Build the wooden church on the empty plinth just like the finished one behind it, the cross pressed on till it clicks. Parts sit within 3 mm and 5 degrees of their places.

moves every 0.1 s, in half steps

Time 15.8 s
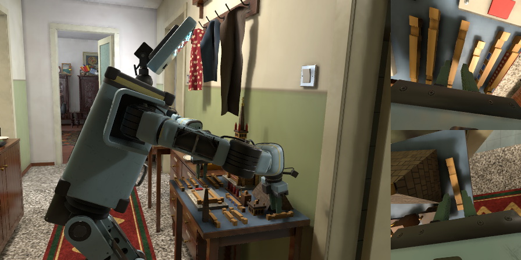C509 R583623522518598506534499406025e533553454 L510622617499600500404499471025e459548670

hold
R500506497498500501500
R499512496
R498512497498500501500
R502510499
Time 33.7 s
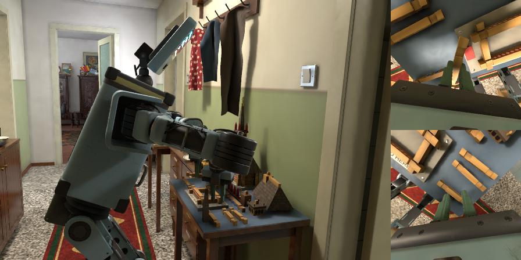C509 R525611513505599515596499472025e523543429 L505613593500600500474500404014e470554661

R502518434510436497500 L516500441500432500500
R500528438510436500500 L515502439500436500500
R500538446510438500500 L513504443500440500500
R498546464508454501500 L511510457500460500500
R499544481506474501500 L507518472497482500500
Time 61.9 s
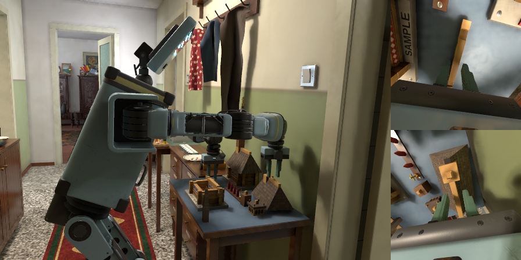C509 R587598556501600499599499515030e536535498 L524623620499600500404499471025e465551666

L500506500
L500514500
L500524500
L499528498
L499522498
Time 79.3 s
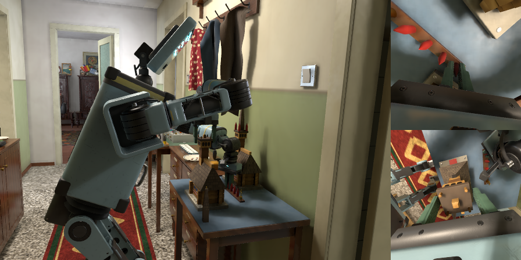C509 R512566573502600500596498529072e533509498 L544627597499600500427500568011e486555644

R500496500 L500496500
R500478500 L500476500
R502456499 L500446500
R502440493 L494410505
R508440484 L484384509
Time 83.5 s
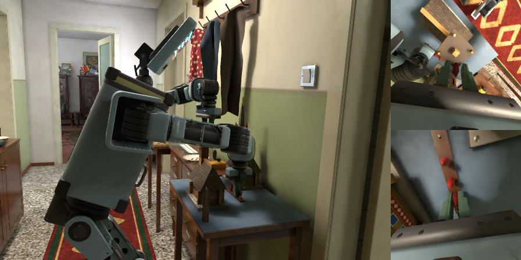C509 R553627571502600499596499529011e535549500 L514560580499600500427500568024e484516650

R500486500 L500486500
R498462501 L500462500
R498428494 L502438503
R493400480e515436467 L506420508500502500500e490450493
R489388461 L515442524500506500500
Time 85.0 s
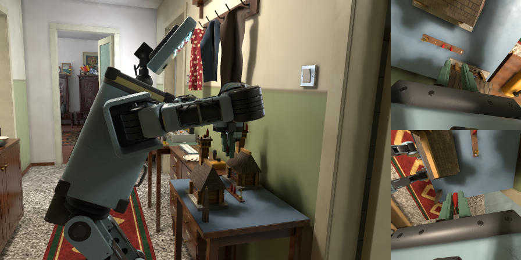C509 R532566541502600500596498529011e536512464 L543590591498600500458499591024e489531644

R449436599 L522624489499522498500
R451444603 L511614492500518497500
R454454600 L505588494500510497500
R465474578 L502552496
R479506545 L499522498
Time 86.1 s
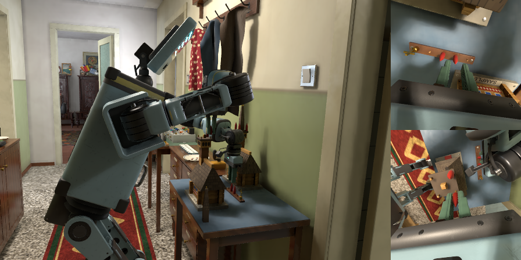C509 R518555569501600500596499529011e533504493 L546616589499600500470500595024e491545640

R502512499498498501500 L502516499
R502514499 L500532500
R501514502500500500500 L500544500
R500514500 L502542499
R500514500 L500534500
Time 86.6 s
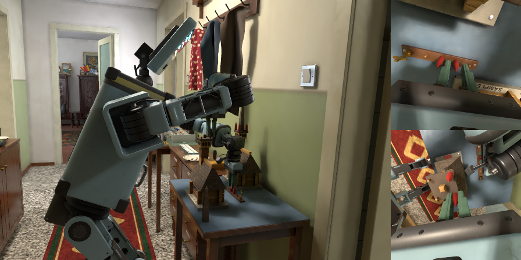C509 R519558569501600499596499529011e533506493 L546624589499600500470499595024e491550638

R500508500 L500520500
L500512500
hold
hold
hold
R500500500500500500513 L500500500500502500476
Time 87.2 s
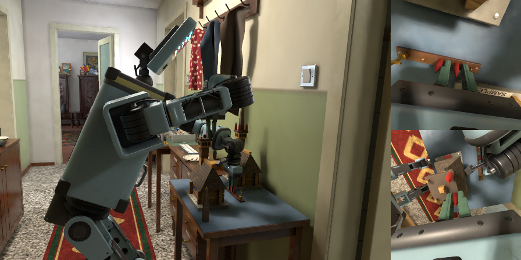C509 R519559569501600500596499529011e534507493 L546627589499600500470500595024e491551637

hold
hold
hold
R500488500e494484499 L500488500
R500464500e492476499 L500466500
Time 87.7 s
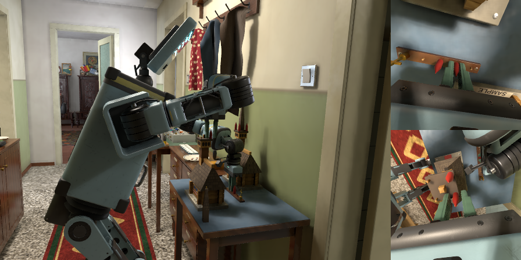C509 R519559569501600500596499529024e533506493 L546627589499600500471500596011e491551637

R502440499e490472497 L493438510
R506424498500504500500e486464495 L476416525
R521444492500510500500e491474491 L465404543
R540498483500520500500e505502479 L448414558
R558548478500530500500 L442420570
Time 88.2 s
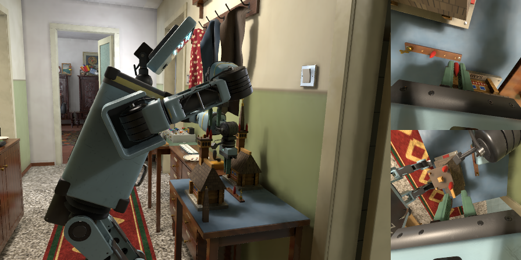C509 R523546567501600500598499522024e532500490 L539605598500600500471500596011e485539650

R565584477500540500500 L437432573
R567604486500546500500 L434434576
R562610500500548500500 L430428571
R554610520500548500500 L429422552
R547610537500550500500 L430412529
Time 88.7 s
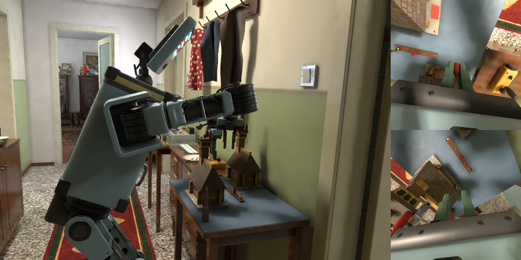C509 R540573565501600499598499480024e536514488 L521586615500600500471500596011e465530668

R541610549500550500500 L436406494
R534612554500548497500 L448408459
R528614549500546497500 L463416428
R521616539502546499500 L474426410e548448460
R514606527502536499500 L480432401
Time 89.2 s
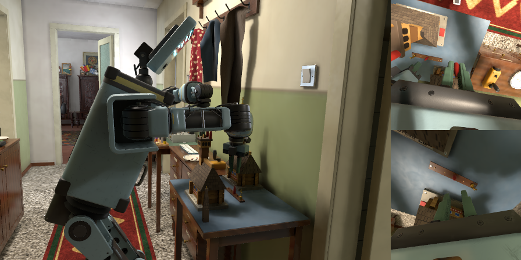C509 R549604577501600499580499440024e535532504 L508563603500600500471500596011e466518666

R506582515502520499500e490542527 L482434397
R503548508502508499500 L484446400
R501520502 L484464407
R500504500500500500500 L489492431
L495520462
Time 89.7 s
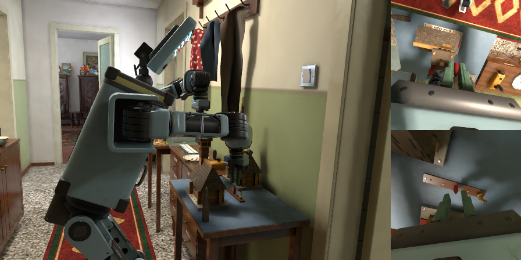C509 R550616579501600499574499432024e533538507 L504551579499600501471499596011e480508650

L498530487e508508497
hold
L500504500
hold
hold
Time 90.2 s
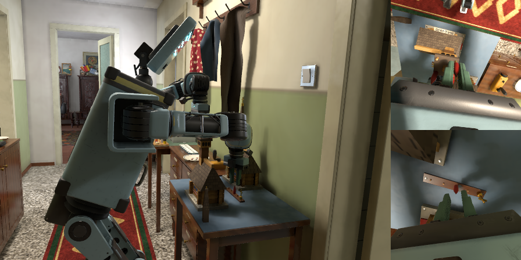C509 R550616579501600499574499432024e533538508 L504555577499600500471500596011e481509649

R501506502 L500506500
R501516502 L500512500
R500532500 L500514500
R500544500 L500514500499500498500
R500542500 L500516500
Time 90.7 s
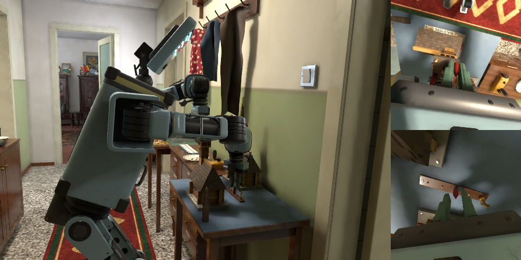C509 R550622579501600499574499433024e532542509 L504558577500600500471500596011e482510650

R500534500 L500514500
R502520499 L500508500
R502510499
R500504500
hold
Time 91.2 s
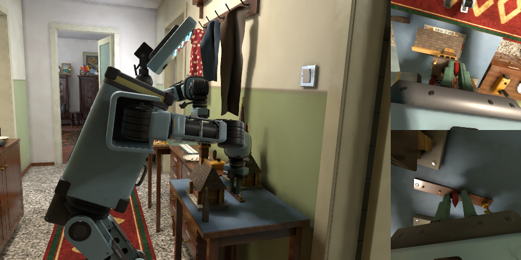C509 R550627579501600499574499432024e532545510 L504560577500600500471500596011e482512650

hold
hold
R500500500500500500476 L500500500500500500513
hold
hold
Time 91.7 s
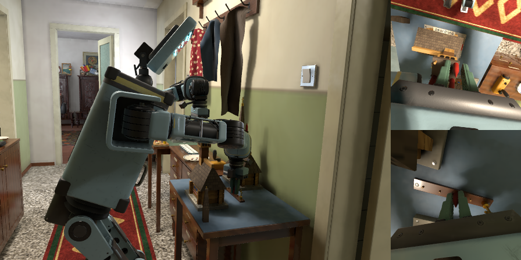C509 R550627579501600499574499432012e532545510 L504560577500600500471500596024e482512650

hold
R500488500 L500488500
R500466500 L500464500
R499436496 L504438505500498500500
R496410488 L509420513501496502500
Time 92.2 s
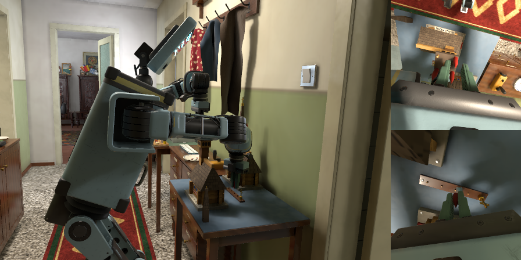C509 R550617579502600499574499432011e533541508 L504550578500600500470500595024e481508650

R491394477 L524436537500486503500e477472512
R488392459 L544480564498472507500e472500530
R484400445 L560524585496460508496e473528542
R479410431 L564550592494452509500e476542542
R474420420 L565564586494448509500e482544533
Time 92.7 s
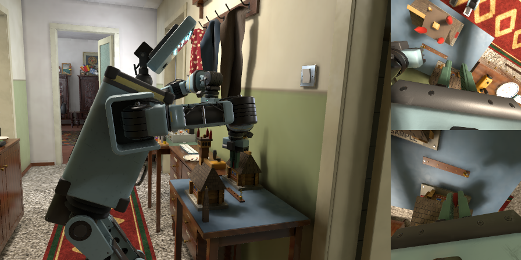C509 R546591565502600500574499432011e537523492 L518552597493600495441500580020e475510657

R466426413 L567574578494446509500e489548525
R459418426 L570574555493446508500e503540508
R444420444 L574592527490446507500
R432416475 L573594489491446504500
R423422507 L566592447491448504500
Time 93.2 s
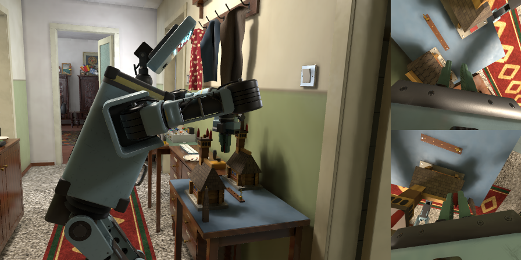C509 R531569551502600500573499432011e536509474 L537574604491598483409499542020e477523658

R418424530e482446540 L556582417490448503500
R418430547 L547574399488446501500e546536451
R423440554 L538572393487446499500
R431450551 L537572394489446498500
R447476539 L534586401489448498500
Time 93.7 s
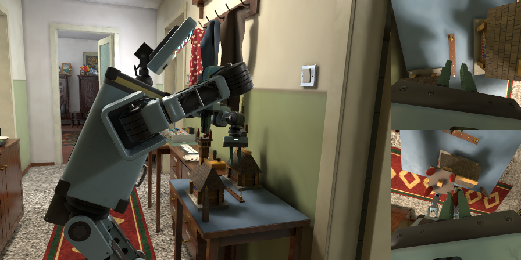C509 R511552564502600500574499432011e531497488 L549595579501596471400499493020e489534645

R471506521 L531594413488454497500
R489518508 L523592436490464497500
R497512502 L510574463495480496500
L504548482498492497500
L501520494
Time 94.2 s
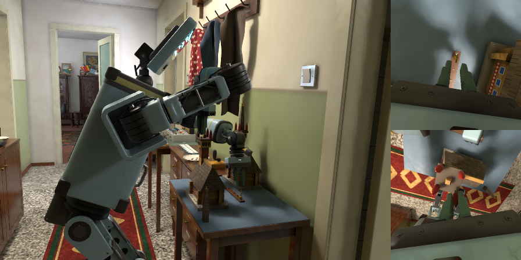C509 R508555566501600500573499432011e530497492 L553615568509594468404500471020e493546637

hold
hold
hold
R501506502
R501512502
R501516502499502498500
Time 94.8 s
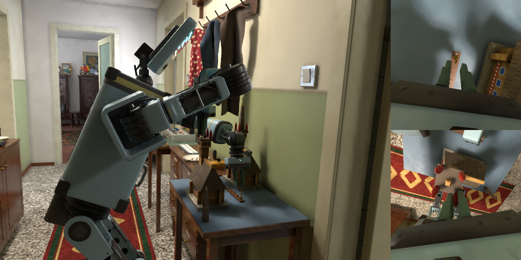C509 R508556566501600500573499432011e530498492 L553615568510594468404500471020e493547637

R500516500
R500514500500500500500
R500516500
hold
hold
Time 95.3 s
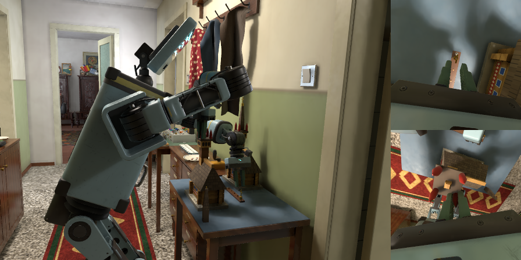C509 R508559566501600500573499432011e531499493 L553615568510594468404500471020e493546637

hold
R500502500500500500513
hold
hold
hold
R500486500
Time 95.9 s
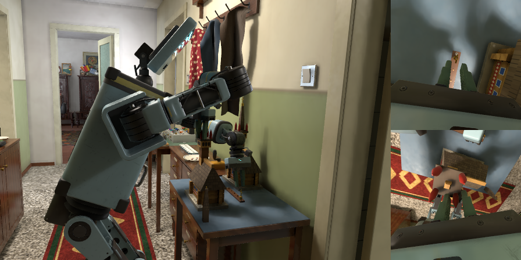C509 R508560566501600500573499432024e531499493 L553615568510594468404500471020e493546637

R500462500
R499442496
R501434487500502500500
R506456461498508501500
R513500426495518504500e507496431
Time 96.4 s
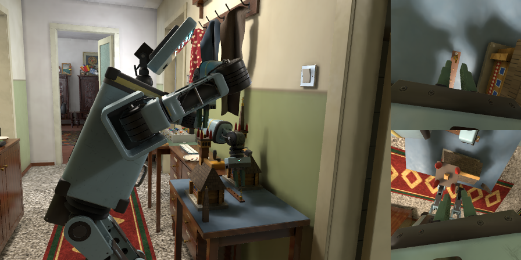C509 R509547562501600499571499430024e529494488 L553614568510594468404500471020e493546637

R517538401495528506512e513514406
R518558393495532506500e513528399
R519568390493534508500e508536395 L499502498
R518570393494536509500
R516572399494536509500
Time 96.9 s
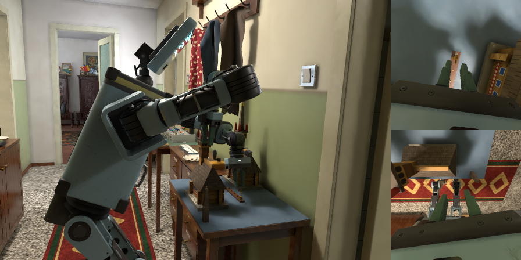C509 R514562534494600496548499412036e531501460 L553615568510594468404500471020e493547637

R515580405496536508500
R513592416496534508500
R509600431497534510500e488556432
R507594452498526507500
R504574475498514504500
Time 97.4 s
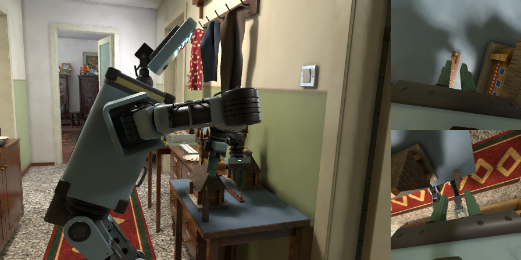C509 R517587513485599496519499402036e528517440 L553615568510594468404500471020e493547637

R501550492498508501500
R502522499
hold
hold
hold
R498506501502498499500
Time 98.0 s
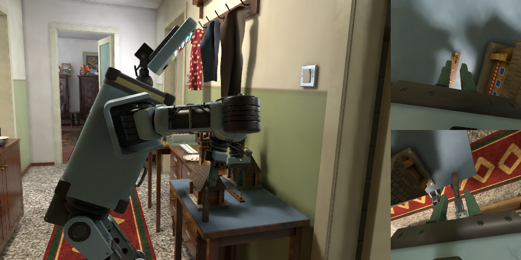C509 R517593512484599496515499401036e529520439 L553615568510594468404500471020e493547637

R497518502
R493542500
R489560498
R488570497
R489568498e507534510
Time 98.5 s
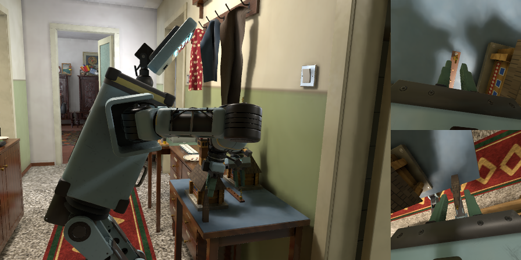C509 R515605512484599496516499401036e531527441 L553615568510594468404500471020e493547637

R492558499e507524512
R493542500
R494528499
R497512500500500500464
hold
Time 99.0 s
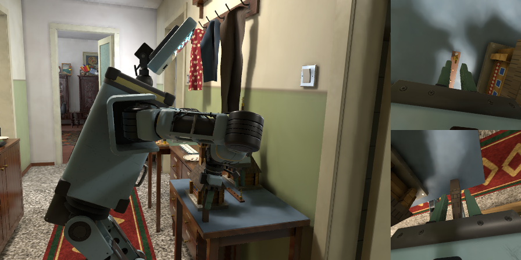C509 R514616512485599496517499401029e532532443 L553615568510594468404500471020e493547637

R500500500
hold
R502496499
R500476500
R498450501
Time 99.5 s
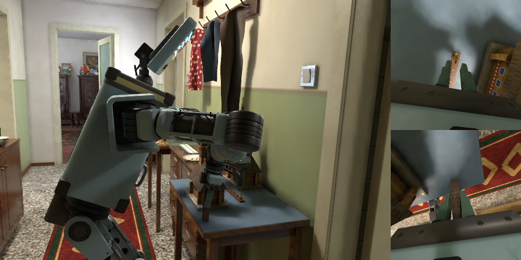C509 R514614511484599496517499401019e531531442 L553615568510594468404500471020e493547637

R500418503500498500500
R499394506e490440493
R498382511500496500500e489432495
R499382518500494500500e491436509
R499382526498494501500e495438516 Le500500500
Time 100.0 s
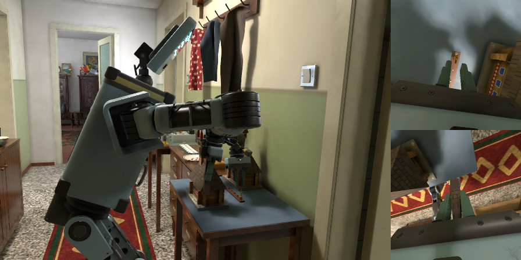C509 R513586514485599497519499402019e529516441 L553615568510594468404500471020e492546637

R499382533498496501500e496438525
R498388541498496501500e499444540
R499392553500494500500e499440550
R498398566
R499404577500496500500
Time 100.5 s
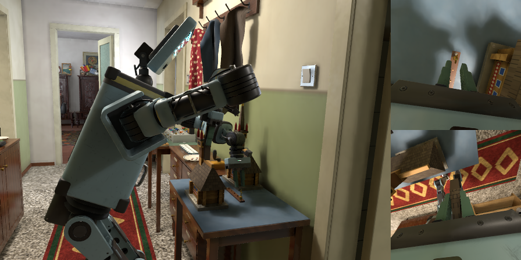C509 R513555527485599496523499403019e528499452 L553615568510594468404500471020e493546637

R499418590500494500500
R499428600
R498436606500496500500
R497442608501496502500e486468609
R500448612501496502500e479472610
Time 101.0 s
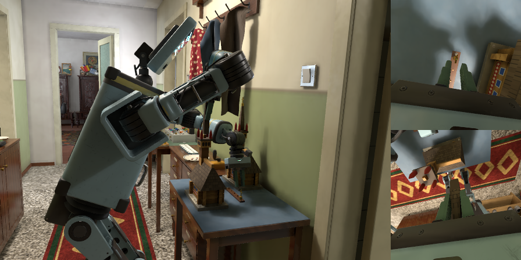C509 R512535554484599494527499404019e527489480 L553615568510594468404500471020e493546637

R501460606502496499500
R498492583
R500526554
R502548526
R502550506
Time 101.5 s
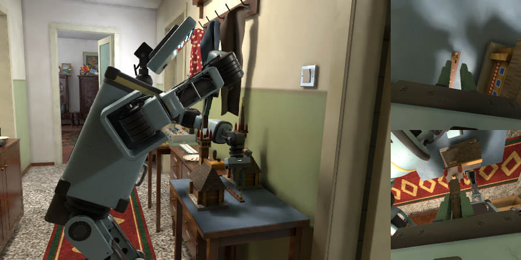C509 R511536573485599494529499404019e524489499 L553615568510594468404500471020e492546637

R502532499
hold
hold
R500500500
R500502500
R500506500 L500506497
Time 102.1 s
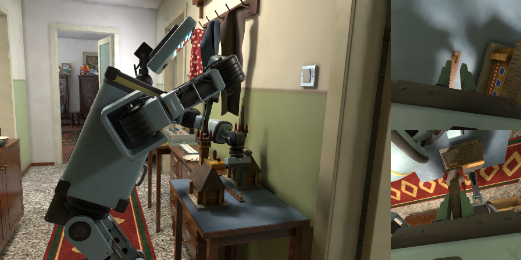C509 R512540573485599495529499404019e525491498 L553615568510594468404500471020e492546637

R499510498498498501500 L502514493498498501500
R499514498 L503534488
R500518500 L505548484
R500520500 L503538488
R500520500 L502516493
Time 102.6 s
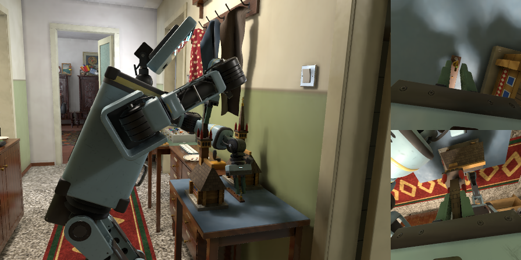C509 R512544573485599494530499405019e526493499 L554623565509594467405499470020e493551633

R500514500
R500506500500500500517 L500500500500500500480
L500500500
hold
hold
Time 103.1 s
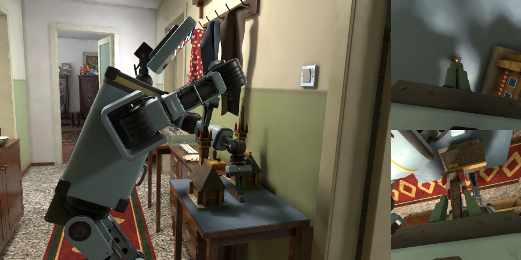C509 R512546573485599494530499405036e527494499 L554623565509594467405499470003e493551632

R500496500 L500496500
R500480500 L500476500
R498456501 L500448500
R498426501 L496412501
R499404498 L492386503
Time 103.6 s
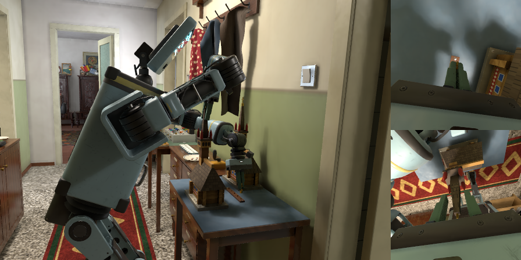C509 R512537573485599494530499405036e525490499 L553612565510594467405499470003e494546635

R501400492500500497500 L485376503e498426524
R505408479502500496500 L476378505
R513430446502500493500 L470378507
R522454415503500490500e499472414 L466376508
R527478394503500488500 L460380507
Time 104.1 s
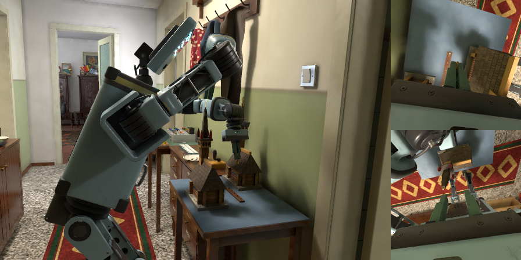C509 R514516562490599496530499405036e521481489 L547579566510594467405500470003e491527642

R528494388505500486500 L456380507
R527512394503500488500 L451386511501500502500
R527524404502500489500 L448386513
R516534434501500492500 L445388513
R510536466e502512472 L442388512e467440516
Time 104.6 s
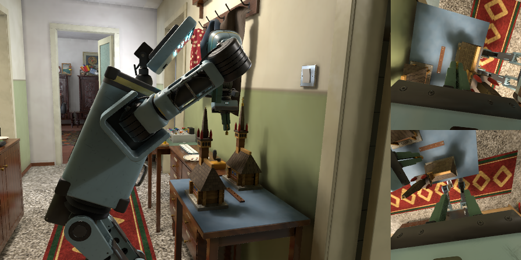C509 R520519536501600500530500404036e522484461 L533547569510594467405500470003e484511648

R503524488499500498500e500508483 L439388515e465438513
L439390515e467446509
L439392512e468450506
L441398511e466450505
L448430511
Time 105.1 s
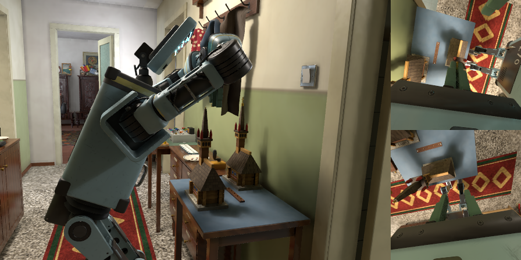C509 R521522534501600499530499404036e522485459 L516518572510594467405500470003e474496650

L460468509
L478508506
L494532502
L500530500
hold
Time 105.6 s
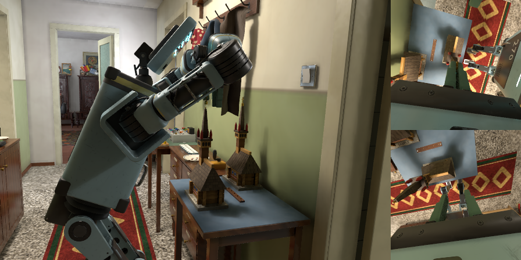C509 R521522534501600499530499405036e522485459 L511518574509594467404499470003e472497653

hold
hold
L499508498
L498514497499502498500
L499516498
